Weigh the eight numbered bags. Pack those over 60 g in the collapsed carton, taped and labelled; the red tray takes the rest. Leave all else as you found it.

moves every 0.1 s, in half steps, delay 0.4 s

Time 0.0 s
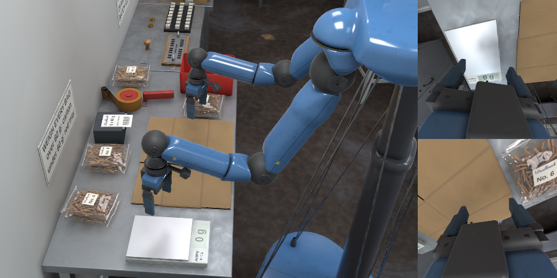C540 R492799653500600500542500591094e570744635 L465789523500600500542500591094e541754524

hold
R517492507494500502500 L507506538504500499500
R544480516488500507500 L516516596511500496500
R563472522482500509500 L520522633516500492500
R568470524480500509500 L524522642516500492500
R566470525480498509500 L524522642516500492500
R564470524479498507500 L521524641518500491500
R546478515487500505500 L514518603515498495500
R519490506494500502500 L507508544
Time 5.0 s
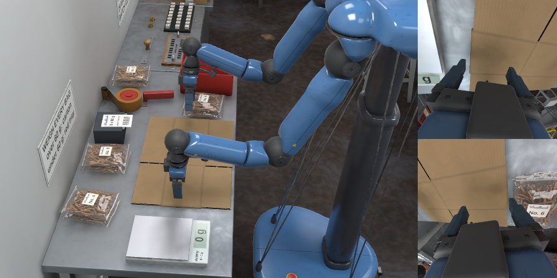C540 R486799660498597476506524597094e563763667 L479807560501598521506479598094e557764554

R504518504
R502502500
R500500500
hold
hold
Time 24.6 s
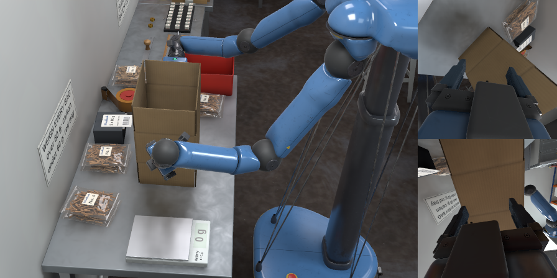C540 R469778666494521402600500494094e542744691 L464778554482578560450440563094e547757542

R512494522 L487460470433542523500
R506496514 L486476484460528513500
R502498506 L494492494486510504500
hold
hold
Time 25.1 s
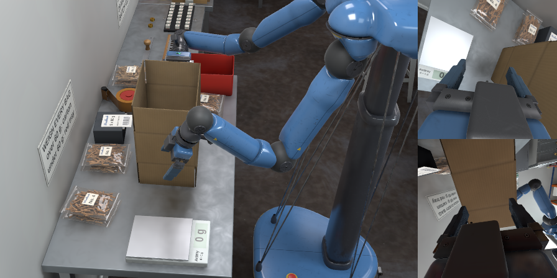C540 R472776673494521402600500494094e544744694 L470768543455589513493482598094e558764548

L500498500
R500492500e502494498 L500490500e500492500
R500478500e502480498 L500478500e502478500
R500464500e502466498 L500464500e502464500
R502452498e504462498 L502452500e498458500
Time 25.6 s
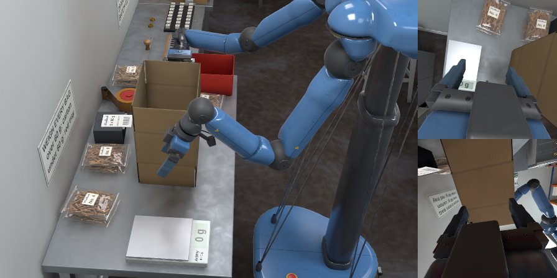C540 R473776675494521402600500494094e545744695 L468765540452588503506500600094e557764550

R502448498e504462498 L502448500e496456500
R502452500e502462498 L500452500e498458500
R500458500e500460500 L500458500e500460500
R500462500e500460500 L500462500e502460500
R500462500e500458500 L500462500e502460500
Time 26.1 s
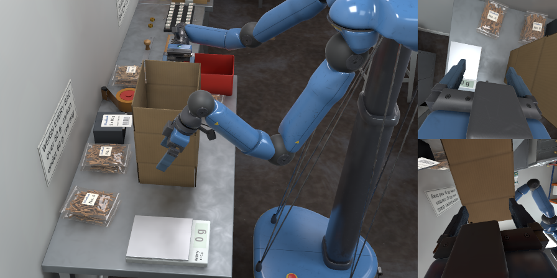C540 R473768675494521402600500494094e545738695 L468757540452588503506500600094e557757549

R500458500e500460500 L500460500e502460500
R500458500e500460500 L500460500e502460500
R500464500e500458500 L500462500e504462500
R500472500e498456502 L500472500e508464502
Re498472502 L500486500e508478502
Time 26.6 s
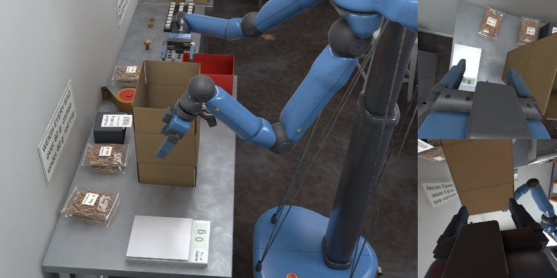C540 R473756675494521402600500494094e545727695 L468745540452588503506500600094e556745549

hold
hold
hold
hold
R499498474 L509488554500500506500
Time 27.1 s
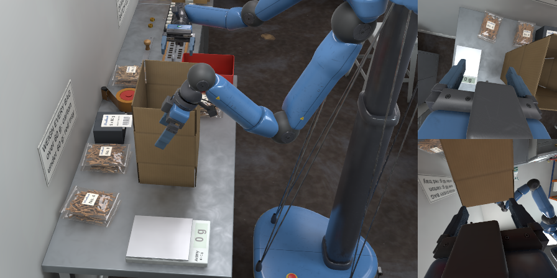C540 R473748675494521402600500494094e545717695 L468737540452587503506500600094e557736550

R497498450 L514478610500500512500
R497498440 L511476632500500512500
R497498442 L505484632502500508500
R497498440 L505508630502502496500
R495500444 L507526618500502486500
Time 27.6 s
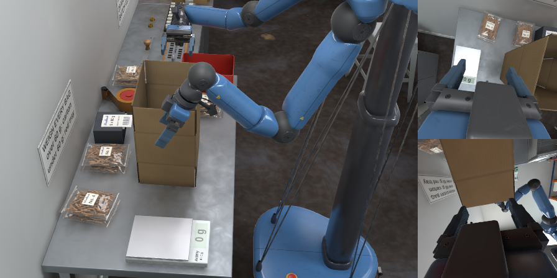C540 R473748673494521402600500494094e545718694 L468736545450587503506500600094e558737551

R497500464 L504522572500500488500
hold
L502500500
hold
hold
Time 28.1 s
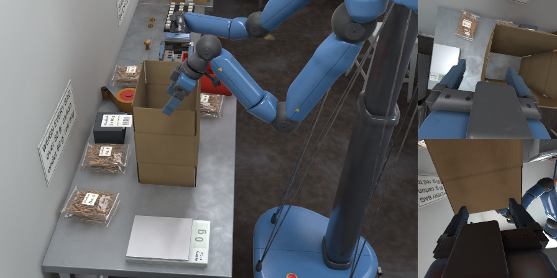C540 R472748657494521402600500494094e549724685 L471736580449586503506500600094e560737564

hold
hold
hold
hold
hold
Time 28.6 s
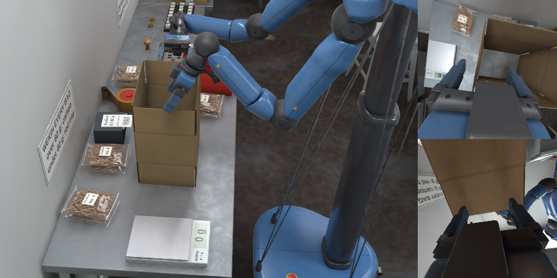C540 R472748655494521402600500494094e549725684 L471737583451587503506500600094e559737565

R496498482502504500500 L500518508500504500500
R493498464504508500500 L500538520500506498500
R493500456508506498500 L501536532498504496500
R495500460510502498500 L503522538498502496500
R497500476506500500500 L503508528
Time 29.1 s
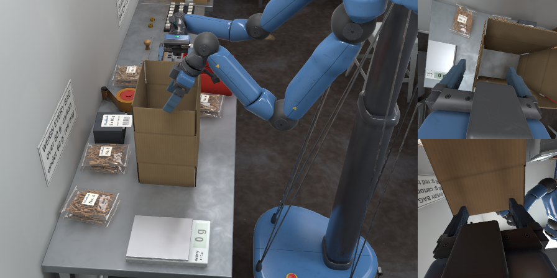C540 R472748655494521402600500494094e549725684 L471737583451587503506500600094e559737565

L502502510
R500500498
hold
R500500496502500500500 L500500502
R500502484510500498500 L502502514502500496500
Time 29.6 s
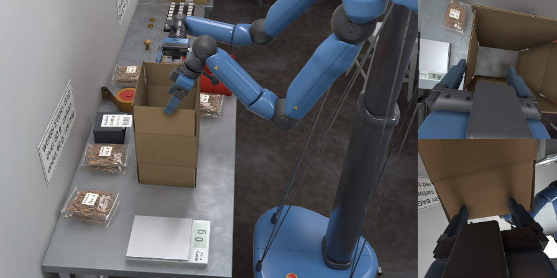C540 R470748646491527404600500490094e552728679 L471744590454589504509501600094e561737567

R499506472520500498500 L503504528500500492500
R497508468522500498500 L503506534500500490500
R497510470522500498500 L501508536500500490500
R499514470526500497500 L501510536500500490500
R499516472530500497500 L501514536500500490500
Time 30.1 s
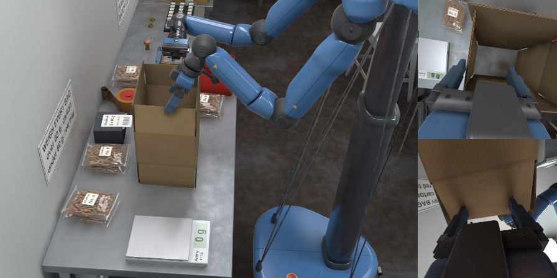C540 R470748644491532406600500490094e552728678 L471745592455589504509500600094e561737568

R499520472532498497500 L501518536500500490500
R501524472532498497500 L499522536500500488500
R501528474528498497500 L499526534500500486500
R501530476524498497500 L499530530502500486500
R502534478516498498500 L497534528502498486500
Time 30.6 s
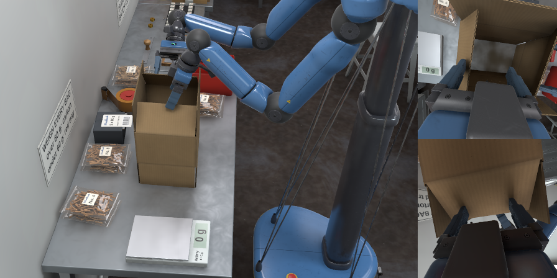C540 R469752637492554416600500491094e552729673 L472748601464593502508501600094e556734572

R502538480 L497536526500498484500
R502540484502500500500 L498538522500500484500
R500540490502500500500 L500540516500500484500
R500532492 L500540510500500486500
R500516500500500500460 L500538506500500488500
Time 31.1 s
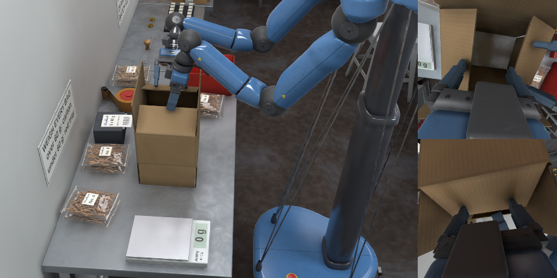C540 R469759631494571430600500492094e551729667 L472756608476597501507501600094e552731576

R501480528500500500460 L500522502
R503446558500500500460 L500508500502500498500
R500430572 L500502500
R492426570500500502462
R471426557500500508500
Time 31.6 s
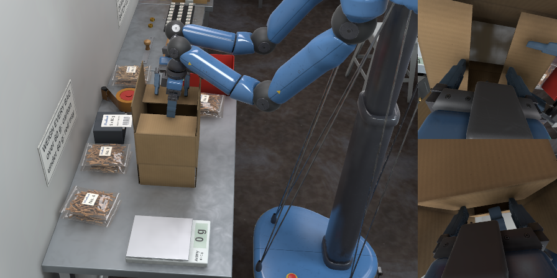C540 R470765630495572431600500493094e552729666 L472766611489599500507501600094e548728578

R447428545500500514500
R435430541500500516500
R431438535500500516500
R426474510500500510500
R426514484
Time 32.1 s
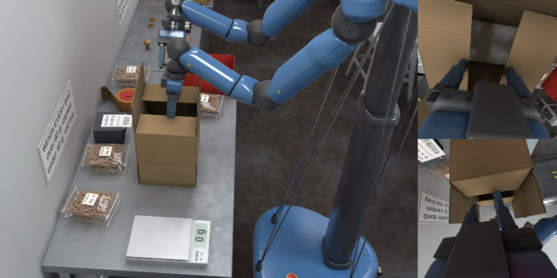C540 R466745647491571431600505493046e548726673 L472766612490599501507500600094e547728578

R449538465
R473546453
R489548452
R495546454500500502460
R501528472500500502460
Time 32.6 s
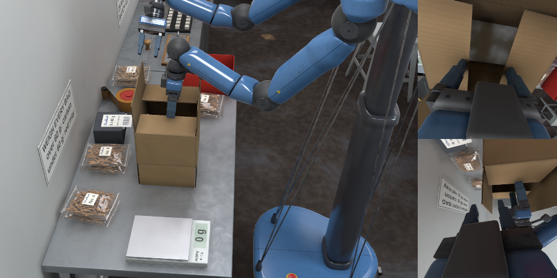C540 R447738650485570430599513493046e534712677 L472766612490599501507500600094e547728578

R504510490500502500460
R512500498
R518500498500500500460
R514500500
hold
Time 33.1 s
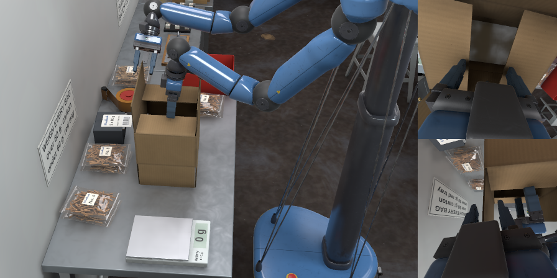C540 R444748640485570430599514493046e532712672 L472766612490599501507500600094e547728578

hold
hold
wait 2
R510504498502500516500
R520506496503500536500
R528510497503500548500
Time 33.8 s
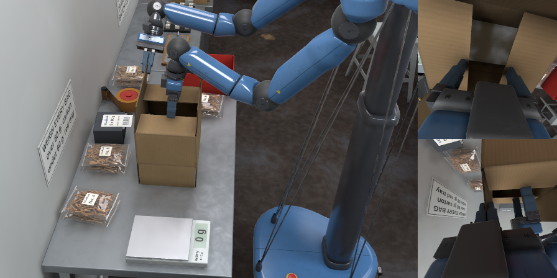C540 R447748640485570430599514492007e535715671 L472766612490600501508500600094e547728578

R530514497503500552500
R530520495505500554500
R528522495505500556500 L498494500500502504500
R524526497505500554500 L500456500504510522500
R520526496505500550500 L504412502509518538496
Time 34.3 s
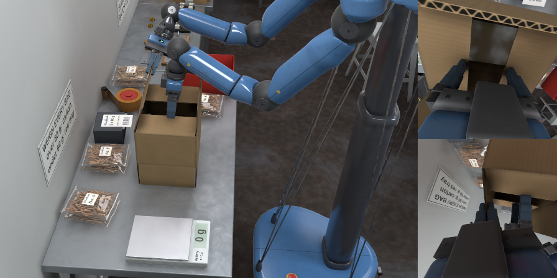C540 R451749639466565432591540493007e547725670 L472766612490600501507500600094e547728578

R518528496505500548500 L510396502515532542500
R516526496503500544500 L516400500517546540500
R508518498501500526500 L518414498517556532500
R502508498502500508500 L522430500517564526500
L528454501517566524500
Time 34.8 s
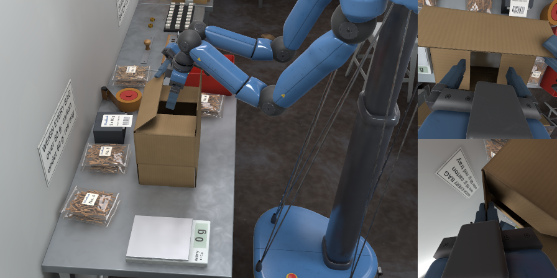C540 R458755639439543434561579495007e571739668 L473753612472596508518498598094e552731577

R498504500 L536476499517566524500
L550502497517566524500
L556524497516560522500
L534544499510538514500
L502554500
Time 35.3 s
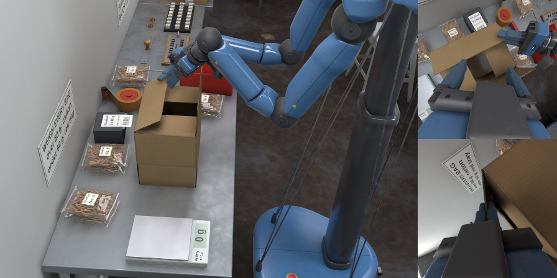C540 R460757638433533434547588496007e579741667 L479735612461581543569495572090e560737568

L474538501
L458514503
L450506503
L450510503
L452516503
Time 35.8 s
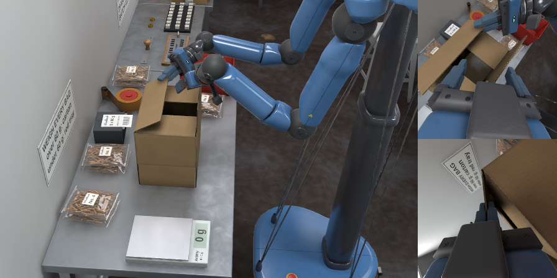C540 R460757638433533434547588496007e578741667 L487744612470572563590500543090e572741561

L456522505
L462526505
R502502498500500500519 L468530503
L474530503
R506500504 L480530504
